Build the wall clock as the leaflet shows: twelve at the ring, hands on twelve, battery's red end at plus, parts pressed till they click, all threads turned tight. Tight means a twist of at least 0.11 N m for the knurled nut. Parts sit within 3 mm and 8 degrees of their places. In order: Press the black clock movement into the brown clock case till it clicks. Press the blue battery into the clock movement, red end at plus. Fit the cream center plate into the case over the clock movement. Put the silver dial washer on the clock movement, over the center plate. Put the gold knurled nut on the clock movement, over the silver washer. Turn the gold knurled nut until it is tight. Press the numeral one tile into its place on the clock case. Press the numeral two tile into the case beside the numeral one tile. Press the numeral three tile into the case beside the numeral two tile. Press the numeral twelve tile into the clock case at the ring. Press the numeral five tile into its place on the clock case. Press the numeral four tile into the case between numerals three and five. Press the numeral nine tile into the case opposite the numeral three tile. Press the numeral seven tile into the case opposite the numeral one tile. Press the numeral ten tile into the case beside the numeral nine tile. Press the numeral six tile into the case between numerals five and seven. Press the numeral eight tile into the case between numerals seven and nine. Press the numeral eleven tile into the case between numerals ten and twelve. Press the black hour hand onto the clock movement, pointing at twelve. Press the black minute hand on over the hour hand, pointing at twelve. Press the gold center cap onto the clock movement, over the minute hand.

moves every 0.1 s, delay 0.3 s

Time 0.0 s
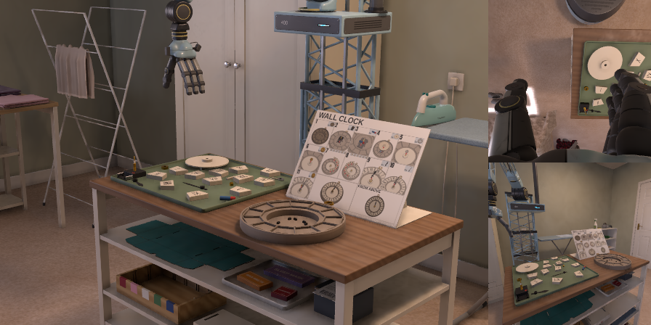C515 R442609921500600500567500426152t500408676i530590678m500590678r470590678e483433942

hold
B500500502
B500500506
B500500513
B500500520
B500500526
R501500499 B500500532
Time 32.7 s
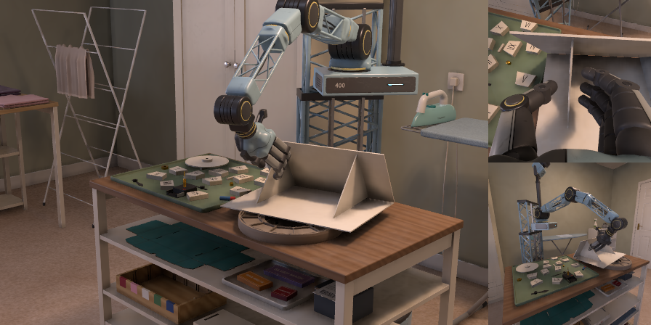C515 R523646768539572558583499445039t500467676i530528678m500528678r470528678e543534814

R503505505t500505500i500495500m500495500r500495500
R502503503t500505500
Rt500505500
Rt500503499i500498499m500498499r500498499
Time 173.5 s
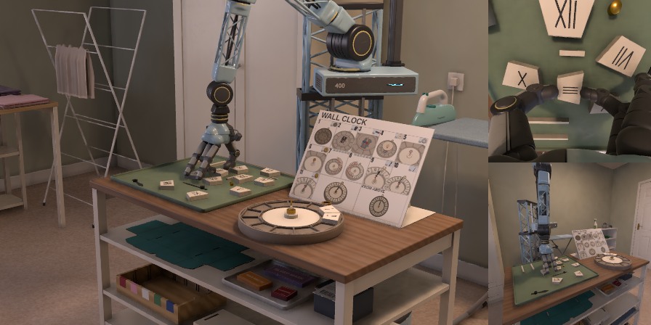C515 R480673853498600499427498432036t500469658i530616664m500528660r470620662e515494866

hold
R500497500i500497502m500496499r500503497
R500492500t500503499i500495503r500503498
R502484499i500494504r500502498
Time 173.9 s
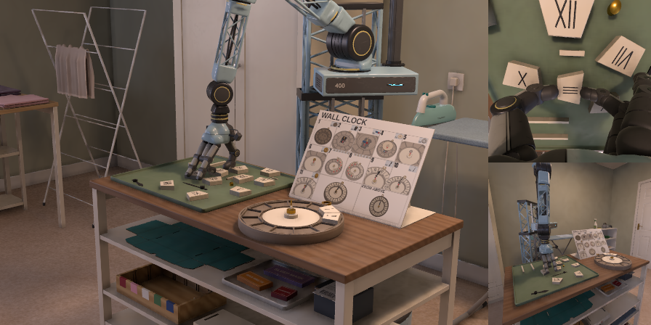C515 R480673853498600499427498432036t500469658i530615664m500528660r470614666e515494866

R504476494500499500500i500494504r500502499
R513472481500496500500i500495503
R523473467500492500500
R531482455500487500500
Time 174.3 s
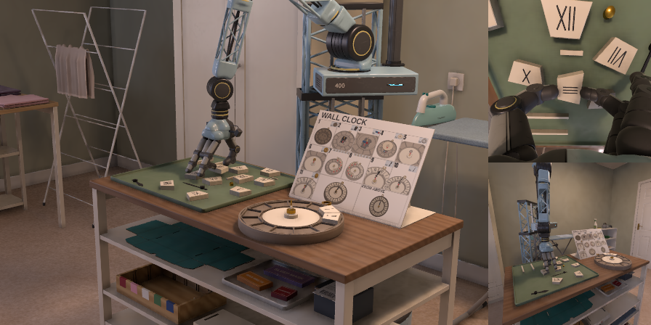C515 R481667852498600499427498431036t500469658i530610668m500528660r470613667e520489866

R536492450500483500500i500499501r500499500
R537497448501480500500
R537498447501480500500r500497502
R537498447500480500500r500494504
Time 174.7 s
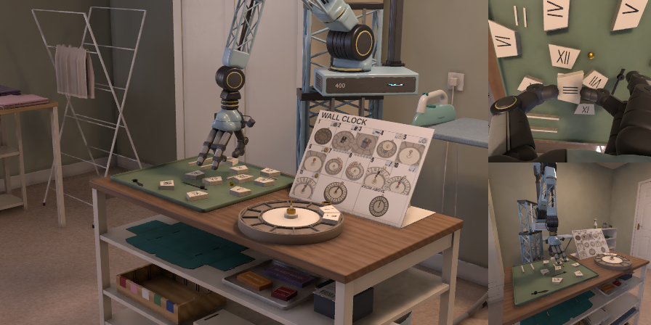C515 R493659834498600498441497419036t500469658i530606670m500528660r470614666e533483858

R536499447499480500500
R537499447499481499500
R537498447500481499500
R536498447500480500500
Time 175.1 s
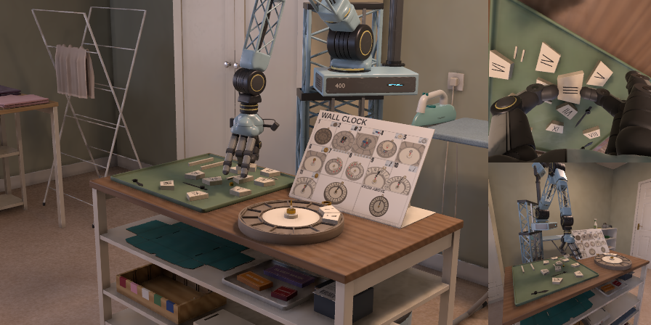C515 R509658811498600498469498405036t500469658i530606671m500528660r470609669e545484846

R535499446499480500500
R534499446499480500500e523510478
R533498445499480500500e522512478
R533498444499481500500e518514479
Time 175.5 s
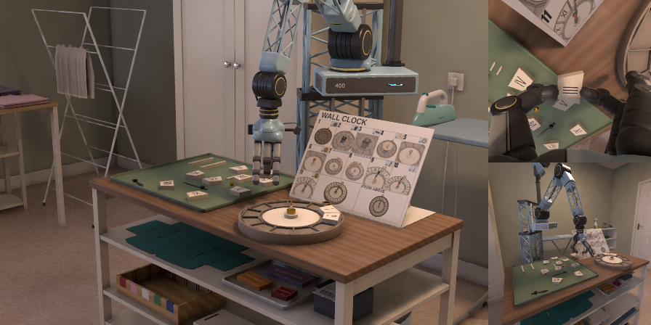C515 R525658788500600498498498400036t500469658i530606671m500528660r470607670e555487836

R531499444500481500500e514516480
R529499443500480500500e512519480
R527499442499480500500
R525498441499480500500
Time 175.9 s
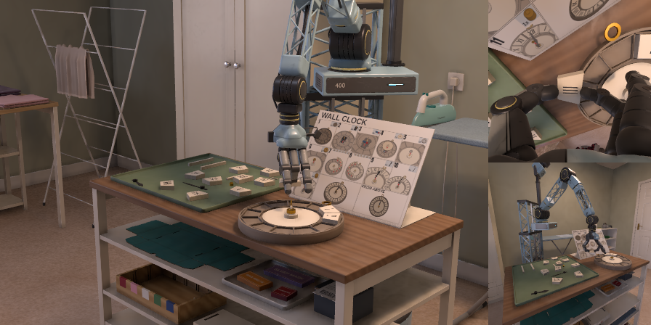C515 R539657763500600498528498404036t500469658i530606671m500528660r470607670e563493826

R520498440499481500500
R517499438499482500500
R514501438499483500500
R512505441499487500500
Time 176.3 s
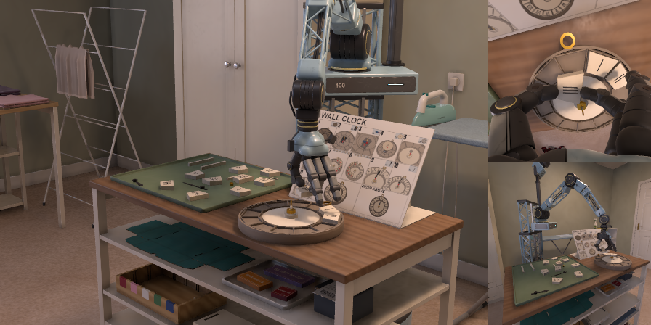C515 R549656737501600499555498417036t500469658i530606671m500528660r470607670e567504817

R510510447499492500500
R507514463
R503516480498499500500
R501512493
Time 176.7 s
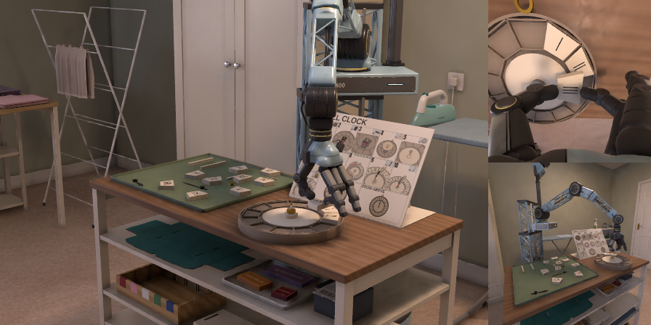C515 R555658712501600499571499429036t500469658i530606671m500528660r470607670e569524807

R500507499
hold
R500500500
hold
